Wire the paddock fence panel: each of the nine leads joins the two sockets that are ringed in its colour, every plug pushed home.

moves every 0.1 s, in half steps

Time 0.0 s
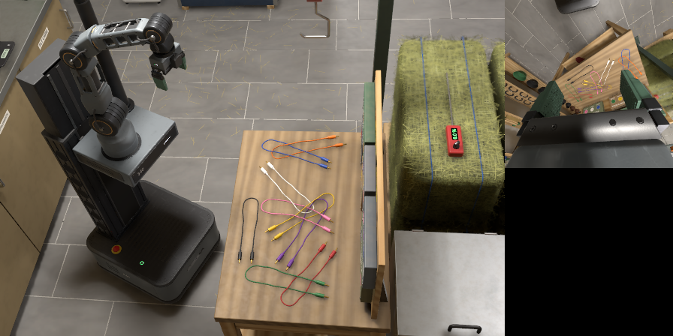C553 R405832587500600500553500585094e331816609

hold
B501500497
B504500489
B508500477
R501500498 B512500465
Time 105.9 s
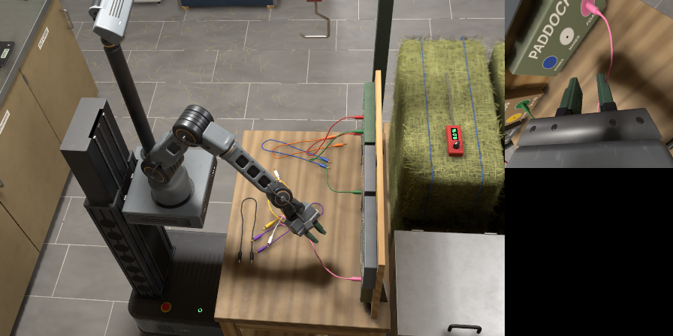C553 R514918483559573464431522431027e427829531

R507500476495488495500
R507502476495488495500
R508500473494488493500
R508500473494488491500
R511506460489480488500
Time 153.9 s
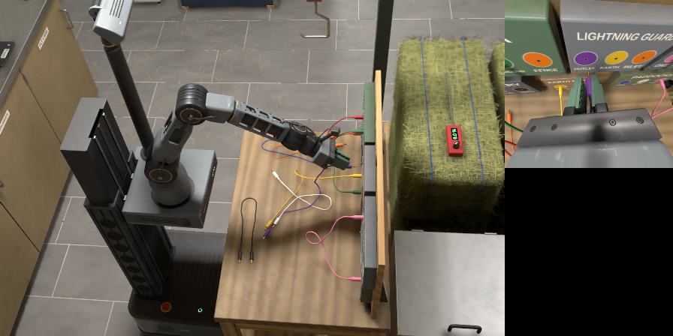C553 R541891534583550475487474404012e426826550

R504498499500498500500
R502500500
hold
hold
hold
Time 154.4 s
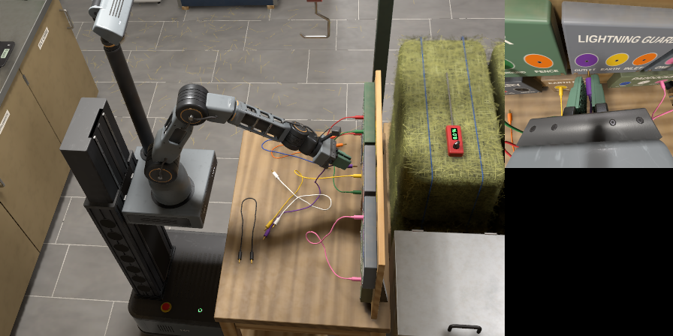C553 R541891534583550476488473404012e426826550

R510498500
R520498499500498502500
R522500499
R518500498
R514498499
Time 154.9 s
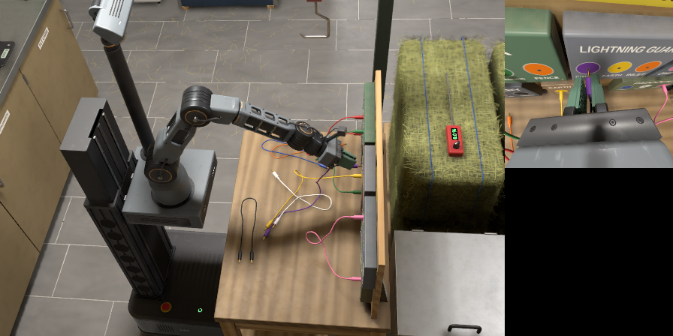C553 R546891534583550476489474404012e429828549

R518498498
R522500497
R526500496
R532500497501500498500
R534500496501500496500
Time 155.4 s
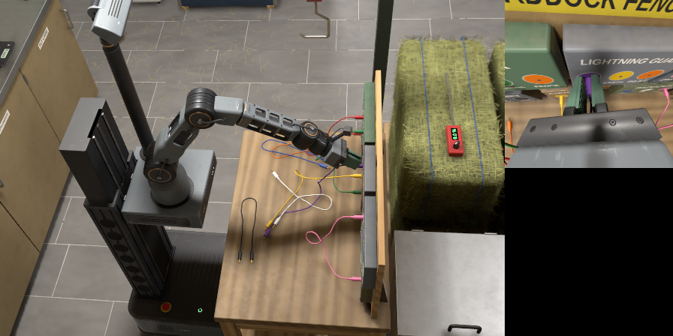C553 R550891533583551476489474404012e433830549

R532500497
R524500497499498496500
R512500499500498498500
R500500500
R498500500
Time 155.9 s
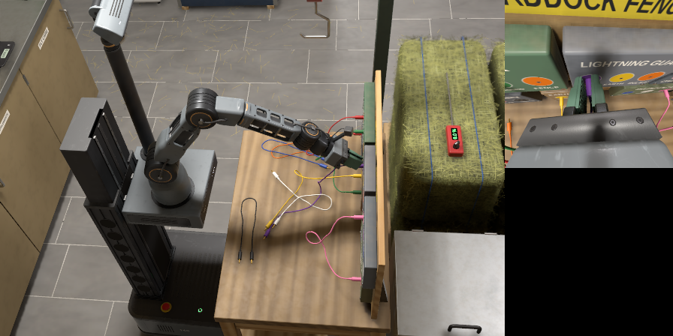C553 R551891533583550477489474404012e433830549

R498500500500500500500
hold
hold
R498500500500500500534
hold
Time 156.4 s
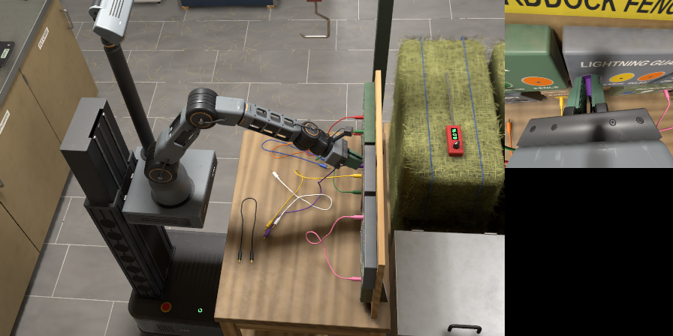C553 R551891533583550476489474404012e433830549

hold
hold
hold
hold
hold
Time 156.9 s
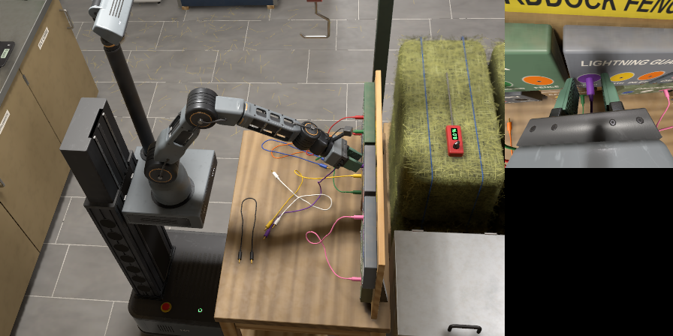C553 R550891533583550477489474404043e432830549

hold
R496498499500502500500
R474486504500508500500
R450476507502518500500
R431478506503534497500
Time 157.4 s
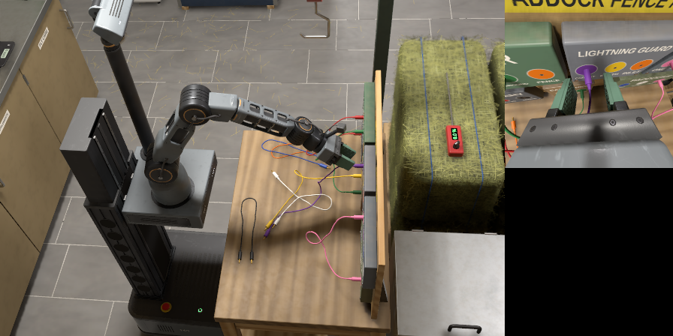C553 R543887534581550469479475405046e428827550

R424490501505548495500
R423500497504556493500
R421504498504558493500
R416510499504558491500
R412516500502560491500
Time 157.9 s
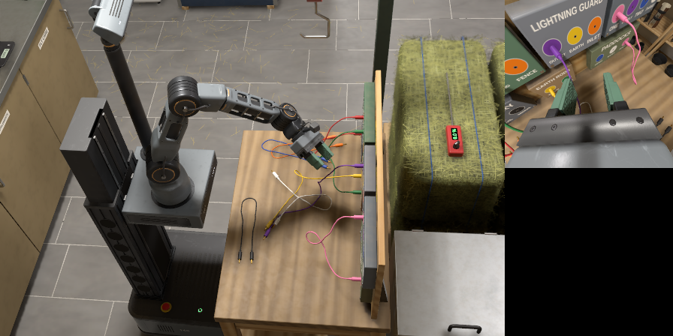C553 R521888534560547435434483427046e420823556

R412524500503560493500
R410534500503560493500
R414546499503560493500
R422554500503560493500
R436564498501560494500
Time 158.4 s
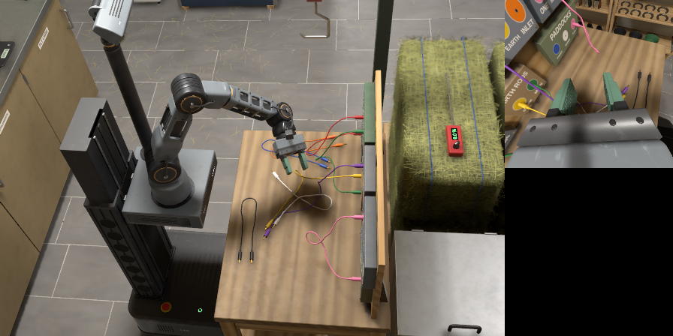C553 R499899534521546414405490471046e422825560

R450572495501560494500
R462580494501560494500
R472580496503558493500
R478584501503558493500
R483586506504558491500
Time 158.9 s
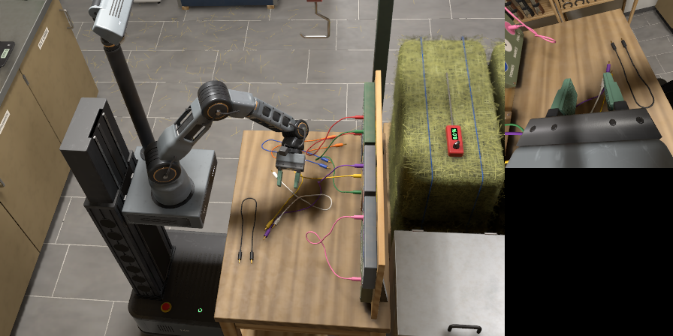C553 R490921534476547415403497526046e441838564

R485586506504554493500
R484582504504550493500
R483570496503538495500
R483550490501522498500
R487530489502510500500
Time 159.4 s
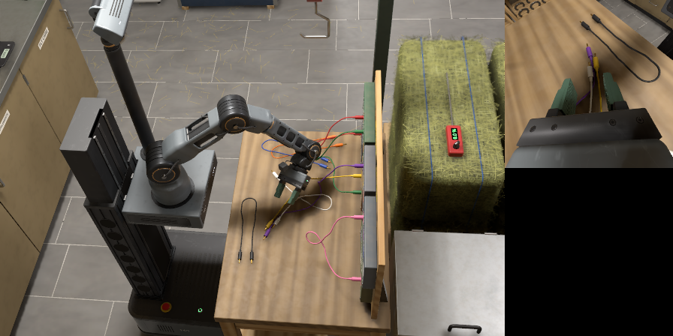C553 R486939534451551430418500557046e453852561

R494514493502504500500
hold
R500500500
R500500500500500500500
hold
R497502497500500500472
R487510480500498500500
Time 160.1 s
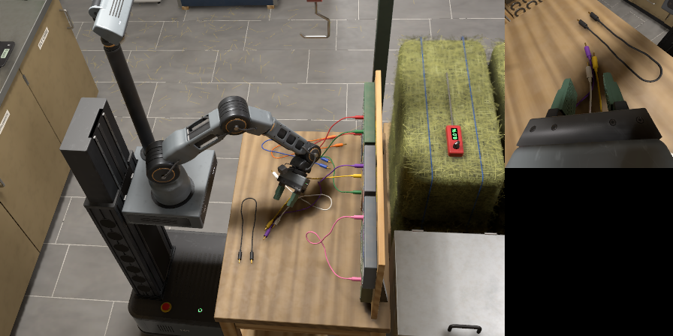C553 R485940532450552430418500558046e454853560

R476522460
R473530453500496500500
R474532457
R482532473
R491528488
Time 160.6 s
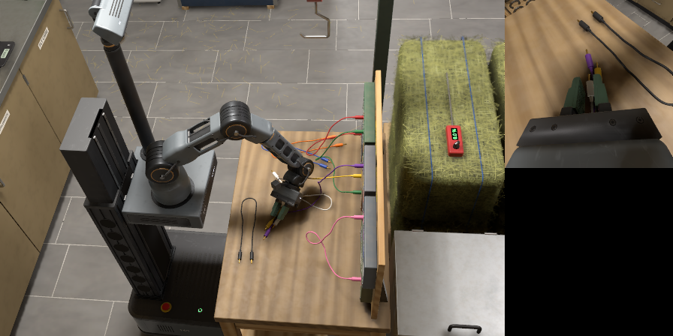C553 R479948523451551429417499556018e455854556

R500520498
R500512500
hold
hold
R500500500500500500482
